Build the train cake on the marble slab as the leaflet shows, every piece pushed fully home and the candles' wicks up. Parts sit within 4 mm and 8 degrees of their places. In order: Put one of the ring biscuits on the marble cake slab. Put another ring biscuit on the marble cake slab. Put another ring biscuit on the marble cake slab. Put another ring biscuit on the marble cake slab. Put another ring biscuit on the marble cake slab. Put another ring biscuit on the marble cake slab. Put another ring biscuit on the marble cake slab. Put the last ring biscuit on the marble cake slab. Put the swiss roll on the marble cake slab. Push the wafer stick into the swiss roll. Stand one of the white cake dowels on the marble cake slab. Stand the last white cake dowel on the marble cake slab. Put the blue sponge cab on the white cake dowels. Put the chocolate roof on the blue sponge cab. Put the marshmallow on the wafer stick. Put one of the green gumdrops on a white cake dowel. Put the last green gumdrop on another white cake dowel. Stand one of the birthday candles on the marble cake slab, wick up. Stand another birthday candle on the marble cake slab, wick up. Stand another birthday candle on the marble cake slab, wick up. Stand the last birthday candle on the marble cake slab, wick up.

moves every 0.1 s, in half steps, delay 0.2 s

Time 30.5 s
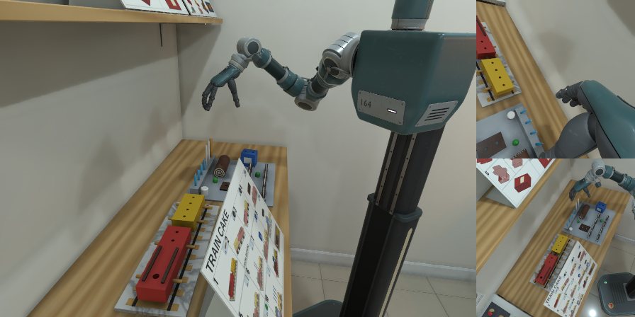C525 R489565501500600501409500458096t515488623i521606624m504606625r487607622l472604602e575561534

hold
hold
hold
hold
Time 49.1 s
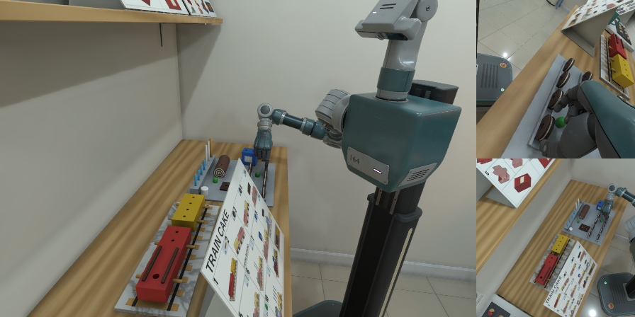C525 R537637531505600500485501401031t515515625i515579625m506543574r490540566l479539560e609601527

hold
hold
Rt500504500i500497500
R500500498t500507500i500495500
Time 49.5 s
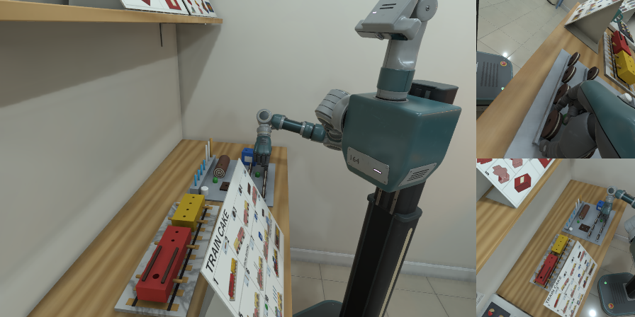C525 R537641531505600500485500401031t515515625i515579625m506543574r490540566l479539560e609602526

Ri500495500
Rt500501500i500499500
Rt501505499i501495500m500500499r500500499
Rt500509498i501491499m500500497r500500497l500500497
Rt500512498i501488498l501500497
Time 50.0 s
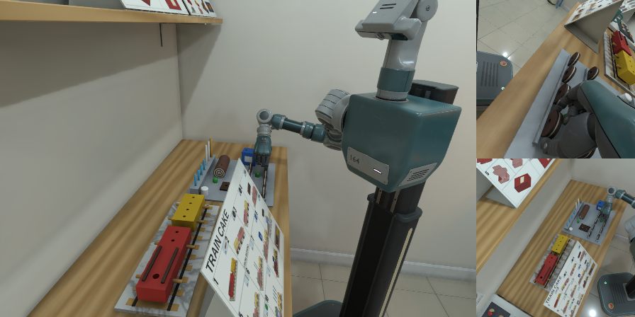C525 R537641531505600500485500401026t515519625i515576625m506543574r490540566l479539559e609602526

Rm500500497r500500497
Rt501512498i501487498m500500497r500500497l501501498
Rm500500497r500500497l501500498
Rm500500497r500500497l500500498
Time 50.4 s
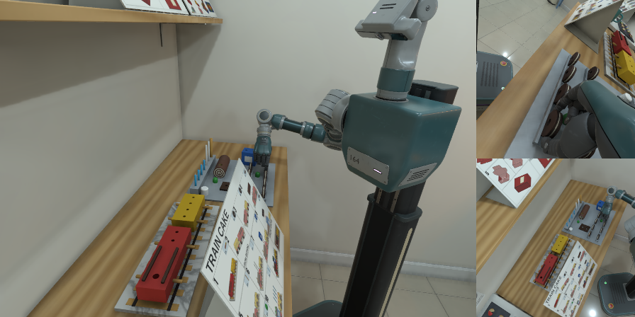C525 R537641531505600500485500401025t515520624i515575625m506543570r490540562l479539556e609602526

Rm500500497r500500497l500500498
R499488496
R499466496m500500497r500501498l500501498
R493448492498500500500
